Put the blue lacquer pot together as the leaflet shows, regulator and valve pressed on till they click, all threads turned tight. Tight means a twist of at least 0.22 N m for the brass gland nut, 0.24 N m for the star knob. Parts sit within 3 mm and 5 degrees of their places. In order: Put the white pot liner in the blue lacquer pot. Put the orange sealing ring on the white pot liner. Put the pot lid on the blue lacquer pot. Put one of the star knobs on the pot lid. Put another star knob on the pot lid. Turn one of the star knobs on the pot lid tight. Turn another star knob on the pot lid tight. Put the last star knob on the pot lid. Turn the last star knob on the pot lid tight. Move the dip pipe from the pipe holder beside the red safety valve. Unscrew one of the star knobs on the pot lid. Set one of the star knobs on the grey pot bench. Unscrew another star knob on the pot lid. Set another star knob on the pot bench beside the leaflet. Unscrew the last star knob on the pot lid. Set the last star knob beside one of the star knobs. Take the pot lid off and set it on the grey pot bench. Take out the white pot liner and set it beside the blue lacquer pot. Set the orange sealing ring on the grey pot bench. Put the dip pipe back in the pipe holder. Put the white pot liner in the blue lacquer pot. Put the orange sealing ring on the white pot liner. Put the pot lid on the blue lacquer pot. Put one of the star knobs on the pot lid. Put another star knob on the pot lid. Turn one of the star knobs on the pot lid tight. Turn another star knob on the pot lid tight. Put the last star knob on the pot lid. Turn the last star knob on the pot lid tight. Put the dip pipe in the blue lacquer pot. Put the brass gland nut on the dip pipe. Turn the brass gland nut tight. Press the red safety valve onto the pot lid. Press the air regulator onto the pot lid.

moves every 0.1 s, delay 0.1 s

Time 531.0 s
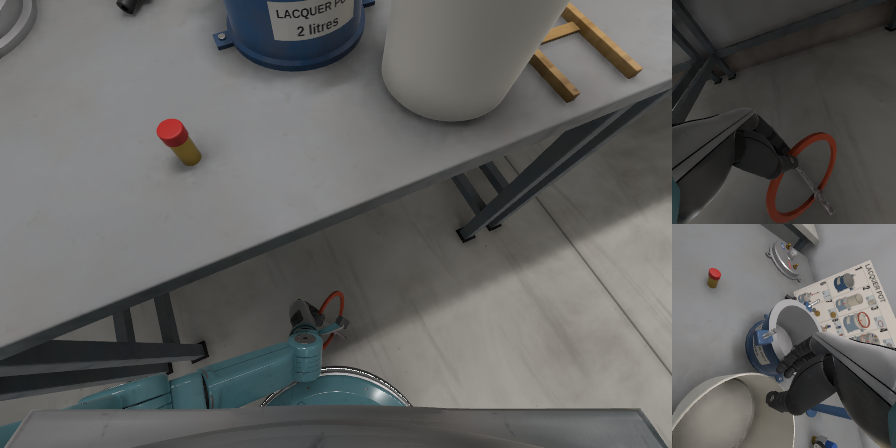C568 R512526332528596503415523548032t515524624i521569625m504572626e577508297 L487704270539592505568475431000t518460624i516444625m504447624e436605229 E500568

R499484500m500497499
R500489500 Lt501472486i503519492m500506497
hold
hold
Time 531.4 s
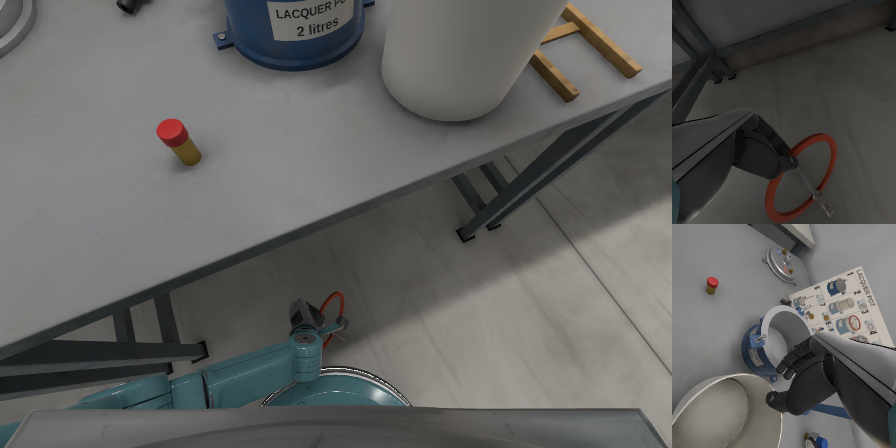C568 R512521332528596503415524548030t515524624i521569625m504570625e575506296 L487704270539592505568475431000t517460624i516444625m505447624e436605229 E500568

Lt500472486
Ri500501500
Rt500497501i499505501m500497498
Rt500487502i498516502m500484488
